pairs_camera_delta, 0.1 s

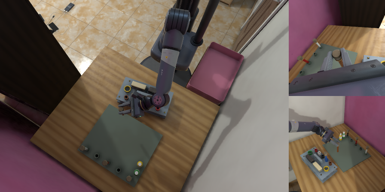R -118 69 932, -87 24 44, -8 -94 34, 26. Base. Camera 1116, 1 -34 -94

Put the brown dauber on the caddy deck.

position x=+5 y=-51 z=+16 rotation rx=+0.0 ry=+2.9 rz=+8.0 grip=-6 | base forward=+0 left=+0 turn_left=+0.0
